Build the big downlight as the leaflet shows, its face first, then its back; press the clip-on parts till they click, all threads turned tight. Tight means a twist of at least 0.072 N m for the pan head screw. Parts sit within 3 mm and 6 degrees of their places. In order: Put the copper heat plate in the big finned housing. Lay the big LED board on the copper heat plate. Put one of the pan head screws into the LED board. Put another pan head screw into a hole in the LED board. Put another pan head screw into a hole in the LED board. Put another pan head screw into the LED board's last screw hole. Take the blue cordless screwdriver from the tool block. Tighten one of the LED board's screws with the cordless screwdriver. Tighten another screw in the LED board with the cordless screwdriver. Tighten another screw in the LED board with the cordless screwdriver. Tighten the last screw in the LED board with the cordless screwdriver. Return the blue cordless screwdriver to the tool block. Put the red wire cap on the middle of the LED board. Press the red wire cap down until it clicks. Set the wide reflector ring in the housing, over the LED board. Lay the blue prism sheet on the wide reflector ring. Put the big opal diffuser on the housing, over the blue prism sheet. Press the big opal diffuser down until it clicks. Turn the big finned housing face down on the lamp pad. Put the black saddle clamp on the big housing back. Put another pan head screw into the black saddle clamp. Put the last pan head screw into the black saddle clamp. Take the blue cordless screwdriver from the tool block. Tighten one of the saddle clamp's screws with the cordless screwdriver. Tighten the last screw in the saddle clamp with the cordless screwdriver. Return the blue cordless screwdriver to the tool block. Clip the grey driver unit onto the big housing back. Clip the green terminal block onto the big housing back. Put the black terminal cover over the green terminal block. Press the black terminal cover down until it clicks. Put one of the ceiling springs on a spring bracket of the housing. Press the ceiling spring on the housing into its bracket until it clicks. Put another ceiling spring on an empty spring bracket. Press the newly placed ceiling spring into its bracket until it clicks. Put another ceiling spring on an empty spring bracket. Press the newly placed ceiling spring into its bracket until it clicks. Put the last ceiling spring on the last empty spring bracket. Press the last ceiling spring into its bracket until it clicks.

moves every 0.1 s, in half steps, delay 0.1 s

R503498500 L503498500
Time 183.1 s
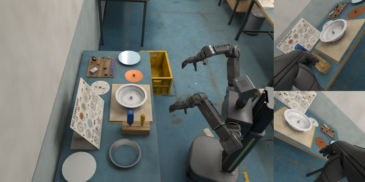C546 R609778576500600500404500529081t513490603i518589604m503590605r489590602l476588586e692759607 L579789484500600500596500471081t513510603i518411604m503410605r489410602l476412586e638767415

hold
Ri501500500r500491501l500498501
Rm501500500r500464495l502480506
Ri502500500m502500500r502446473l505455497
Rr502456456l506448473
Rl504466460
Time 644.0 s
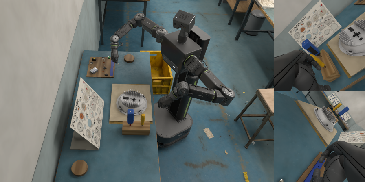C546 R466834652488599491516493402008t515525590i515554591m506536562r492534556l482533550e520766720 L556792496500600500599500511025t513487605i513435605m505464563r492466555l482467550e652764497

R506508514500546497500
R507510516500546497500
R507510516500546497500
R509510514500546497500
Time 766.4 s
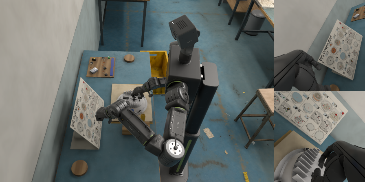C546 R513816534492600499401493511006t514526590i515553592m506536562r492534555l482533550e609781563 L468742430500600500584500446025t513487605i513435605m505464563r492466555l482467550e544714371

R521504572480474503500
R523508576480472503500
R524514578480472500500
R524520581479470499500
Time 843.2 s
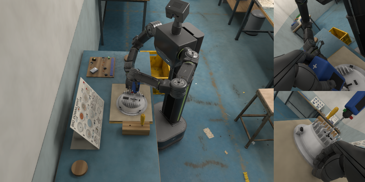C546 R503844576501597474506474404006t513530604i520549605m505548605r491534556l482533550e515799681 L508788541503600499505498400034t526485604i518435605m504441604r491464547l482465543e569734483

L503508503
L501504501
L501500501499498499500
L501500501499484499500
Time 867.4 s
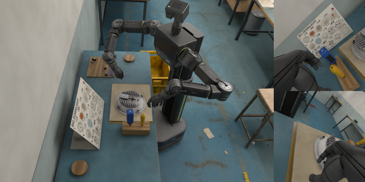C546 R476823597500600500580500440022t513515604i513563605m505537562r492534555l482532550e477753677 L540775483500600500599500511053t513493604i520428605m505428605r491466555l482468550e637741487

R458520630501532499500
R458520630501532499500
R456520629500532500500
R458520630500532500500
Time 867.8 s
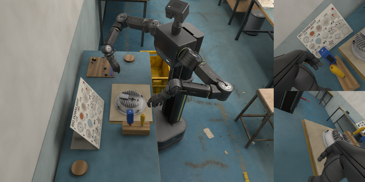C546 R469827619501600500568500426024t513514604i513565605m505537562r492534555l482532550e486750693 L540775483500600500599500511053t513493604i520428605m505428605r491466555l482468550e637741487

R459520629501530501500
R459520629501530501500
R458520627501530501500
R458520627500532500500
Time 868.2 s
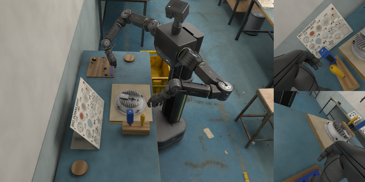C546 R461830641500600500553500415024t513514604i513565605m505537562r492534555l482532550e494747701 L540775483500600500599500511053t513493604i520428605m505428605r491466555l482468550e637740487

R459520629500532500500
R459520629501532501500
R461518625501530501500
R462516615501528501500
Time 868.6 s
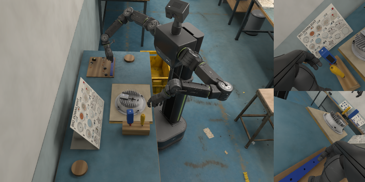C546 R454834663501600499536499407024t513514604i513565605m505537562r492534555l482532550e497746704 L540775483500600500599500511053t513493604i520428605m505428605r491466555l482468550e637740487

R469512596501524501500
R478508574501518501500
R487504547
R494502523
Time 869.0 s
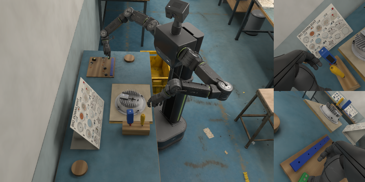C546 R449836678500600499524499403024t513514604i513565605m505537562r492534555l482532550e497746704 L539775483501600500599499511053t513493604i520428605m505428605r491466555l482468550e637740487

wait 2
R501498501
hold
R501500501500502500500
R504516501500506500500
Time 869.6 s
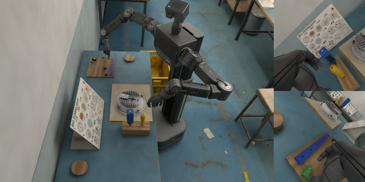C546 R448836680500600500523500403024t513514604i513565605m505537562r492534555l482532550e497747704 L540775483501600500599499511053t513493604i520428605m505428605r491466555l482468550e637740487

R506532503500508500500
R506542503
R503540503
R501528501
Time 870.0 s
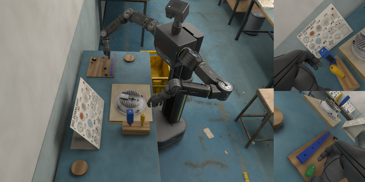C546 R449842680500600500520500402024t513514604i513565605m505537562r492534555l482532550e496750703 L540775483501600500599499511053t513493604i520428605m505428605r491466555l482468550e637740487

hold
R503504500
Rt500503500i500497500
Rt500509500i500492500
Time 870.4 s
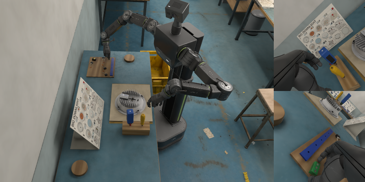C546 R449844681500600500519500402024t513514604i513565605m505537562r492534555l482532550e495751702 L540775483501600500599499511053t513493604i520428605m505428605r491466555l482468550e637740487

Rt500512500i500488500
Rt499511500i500488500
Rt500504500i500495500
Rt501504499i501494498m500500499
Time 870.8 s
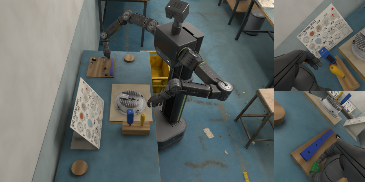C546 R449844681500600500519500402012t512522605i512557606m505537562r492534555l482532550e495751702 L540775483501600500599499511053t513493604i520428605m505428605r491466555l482468550e637740487

Rt501509497i502490496m500500497r500500498l501501498
Rt501513496i502487495
Ri502489496m500500497r500500498
Rt501515496i502487497m500500497r500500498l500500498
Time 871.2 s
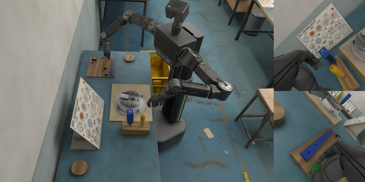C546 R449844681500600500519500402012t513522604i513555605m505537560r492534553l482533548e495751702 L539775483501600500599499511053t513493604i520428605m505428605r491466555l482468550e637740487

Rr500500498
Ri501486496m500500497r500500498l500500498
hold
Rm500500498r500500498l500501498
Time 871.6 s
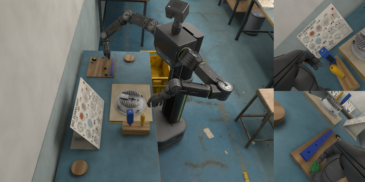C546 R449844681500600500519500402011t513522604i513556605m505537556r492534551l482533546e495751702 L540775483501600500599499511053t513493604i520428605m505428605r491466555l482468550e637740487

Rm500500498r500500498
hold
Rm500501498r499501498l500501498
R501498499
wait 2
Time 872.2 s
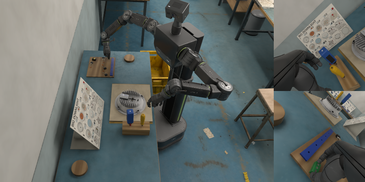C546 R449844680500600500519500402012t513522604i512555605m505538553r491535548l482535543e495751702 L540775483501600500599499511053t513493604i520428605m505428605r491466555l482468550e637740487

R503498500r500501499
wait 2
R503494500
R503490500
R501482499
R506476494
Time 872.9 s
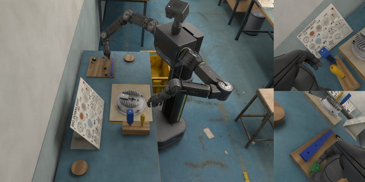C546 R449843680500600500519500402012t513522604i512555605m505538553r491536547l482535543e496750703 L539775483501600500599499511053t513493604i520428605m505428605r491466555l482468550e637740487

R518476467500504500500
R535478436500506500500
R549476405500508500500
R556472390500508500500
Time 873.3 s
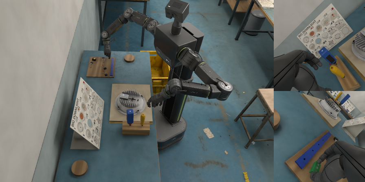C546 R452840674500600501517501402012t513522604i512555605m505538553r491536547l482535543e499745706 L539775483501600500599499511053t513493604i520428605m505428605r491466555l482468550e637740487

R562470381497510500500
R563470380497510500500
R565468378497510500500
R563468380497508500500
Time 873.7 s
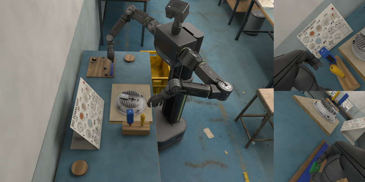C546 R462835654500600501512501401012t513522604i512555605m505538553r491536547l482535543e502742708 L540775483501600500599499511053t513493604i520428605m505428605r491466555l482468550e636740487

R563468380497508500500
R563466380497510500500
R565466378499510499500
R562466378499510499500
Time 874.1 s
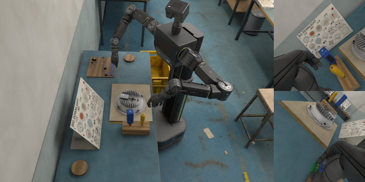C546 R472830634500600501507501400012t513522604i512555605m505538553r491536547l482535543e500743707 L540775483501600500599499511053t513493604i520428605m505428605r491466555l482468550e636740487

R563468380497510500500
R563470380499510501500
R563470380499510501500e449546446
R562470378497510500500
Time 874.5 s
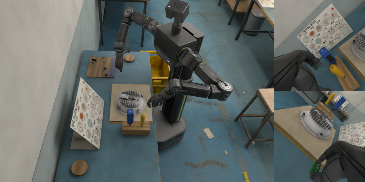C546 R483825614500600501502501400012t513522604i512555605m505538553r491536547l482535543e493750700 L540775483501600500599499511053t513493604i520428605m505428605r491466555l482468550e636740487

R561472380497510500500
R562474381499510499500
R562474381499510501500
R563476380499510501500
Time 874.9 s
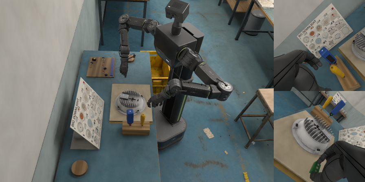C546 R493821593500600501496501400012t513522604i512555605m505538553r491536547l482535543e484761686 L540775483501600500599499511053t513493604i520428605m505428605r491466555l482468550e636741487

R563478380499510501500
R563480380497510500500e471566359
R563486380499510499500
R566490380499510501500
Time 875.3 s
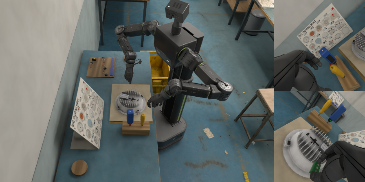C546 R503818572500600500491500400012t513522604i512555605m505538553r491536547l482535543e478773663 L540775483501600500599499511053t513493604i520428605m505428605r491466555l482468550e637741487

R566498380499510501500
R563508383499510501500
R556526395500508500500
R548540415500508500500e535536402
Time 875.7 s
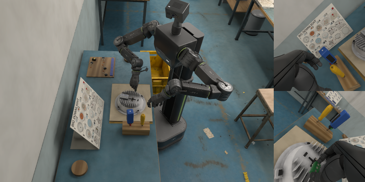C546 R514818551500600500485500401012t513522604i512555605m505538553r491536547l482535543e481782638 L540775483501600500599499511053t513493604i520428605m505428605r491466555l482468550e637741487

R532546445
R518544470497504500500
R507530490
R503516500
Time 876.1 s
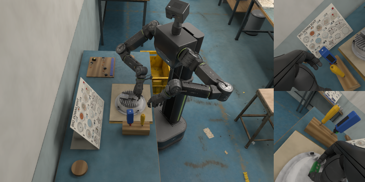C546 R519825541500600501481501402012t513522604i512555605m505538553r491536547l482535543e485786630 L540775483500600500599500511053t513493604i520428605m505428605r491466555l482468550e637741487

hold
hold
R500500503
hold
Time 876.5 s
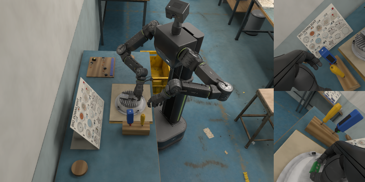C546 R519826541500600500481500402012t513522604i512555605m505538553r491536547l482535543e485786630 L540775483500600500599500511053t513493604i520428605m505428605r491466555l482468550e637741487

hold
hold
R499498504
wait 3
R492500509500502497500
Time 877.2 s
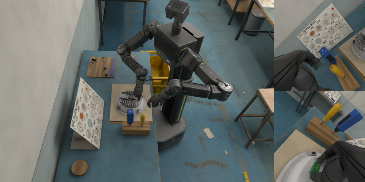C546 R519826542500600500481500402012t513522604i512555605m505538553r491536547l482535543e485786631 L540775483500600500599500511053t513493604i520428605m505428605r491466555l482468550e637741487

R484500510500504494500
R484500510
hold
hold
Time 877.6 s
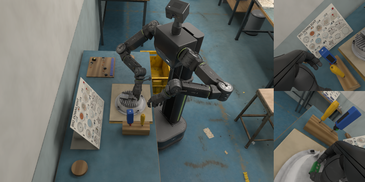C546 R516827543503600500479501402012t513522604i512555605m505538553r491536547l482535543e485786633 L540775483500600500599500511053t513493604i520428605m505428605r491466555l482468550e637741487

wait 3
Rt501518495i503483495
R500500503499500501500t502526490i505475490
R500504503499500504500t502529488i505472487
R500506503497500506500t503530488i506471487
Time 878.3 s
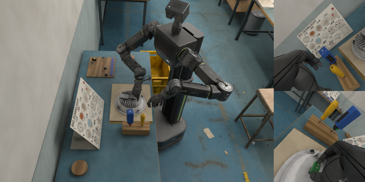C546 R516827543502600500479500402011t512523604i512555605m505538553r491536547l482535543e485786633 L540775483500600500599500511053t513493604i520428605m505428605r491466555l482468550e637741487

R501506501497500506500
R503508503
R503510503
R500512503
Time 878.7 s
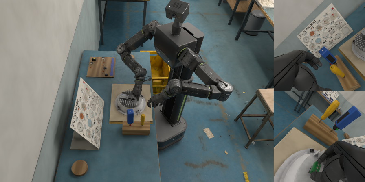C546 R516828543500600499479499402011t512523604i512555605m505538553r491536547l482535543e485787633 L540775483500600500599500511053t513493604i520428605m505428605r491466555l482468550e637741487

R500514503
R500514503
R500514503
hold
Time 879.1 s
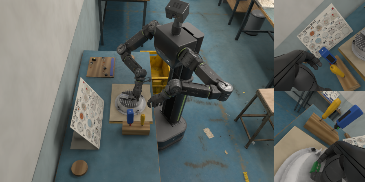C546 R516830542500600499479499402011t512523604i512555605m505538553r491536547l482535543e486788634 L540775483500600500599500511053t513493604i520428605m505428605r491466555l482468550e637741487

hold
hold
Rt506539478i508461477
Rt507542476i509459474
R500506503t507542475i509459473
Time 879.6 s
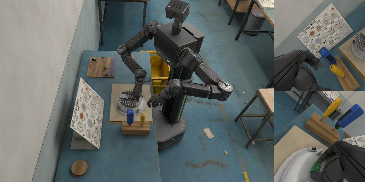C546 R516831543500600499479498402010t512524604i513556605m505538553r491536547l482535543e486788634 L540775483500600500599500511053t513493604i520428605m505428605r491466555l482468550e637741487

R500510503i509458473
R501514501t507540476
R501516501
R500520500t507539477i510456472
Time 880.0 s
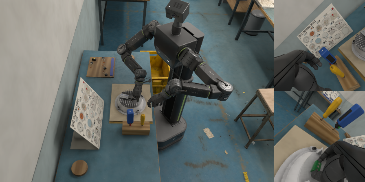C546 R516831543500600498479498402009t512526604i513557605m505538553r491536547l482535543e486788634 L540775483500600500599500511053t513493604i520428605m505428605r491466555l482468550e636740487

R499522501
R499522501t507540476i510457473
hold
R500522500
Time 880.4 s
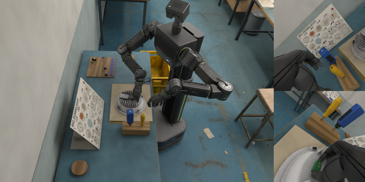C546 R516832543499600498480498402009t512526603i512557605m505538553r491536547l482535543e487788634 L540775484500600500599500511053t513493604i520428605m505428605r491466555l482468550e636740487

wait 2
R499514501t503522491i504475491
R499508501t501500500i500499500
R500508503t500499500i500501500
R500506503t500499500i500502500
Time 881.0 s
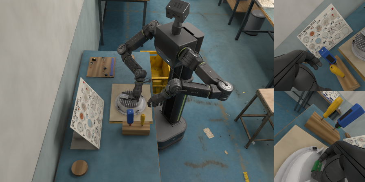C546 R516832543500600498480498402011t512524604i512558605m505538553r491536547l482535543e487789634 L540775483500600500599500511053t513493604i520428605m505428605r491466555l482468550e636741487

R500502506t500499500i500503500
R500496503t500498500i500503500
R500488503t501493501i500506501m500499503r500500502l500499503
R500476503t501490501i500507501m500499506r500499503e490486496
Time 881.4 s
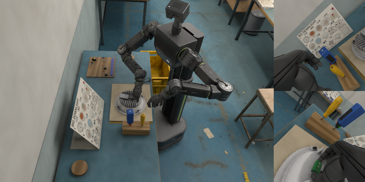C546 R516832543500600499479499402014t512522603i512561605m505538553r491536547l482535543e486788634 L540775483500600500599500511053t513493604i520428605m505428605r491466555l482468550e637741487

R497446508t501493501i500504500m500499506l501498503e480474497
R489418517t500497501i500499500m500500505r500499505l501499504e470462501
R475398537500502500500m500500504r500500503l500500503e456442518
R458396557t500501500r500500503l500500503e449432543
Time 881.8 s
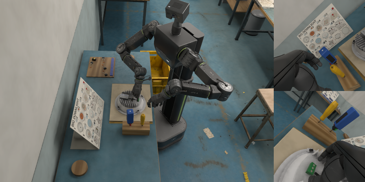C546 R515822544500600498479498402024t512514605i512565605m505536560r492535552l482533547e482783635 L540775483500600500599500511053t513493604i520428605m505428605r491466555l482468550e637741487

R441408579r500500502e453430575
R431426595501502501500e463436602
R424444605l500500501e476438623
R418458610503504500500r500499501e489438636
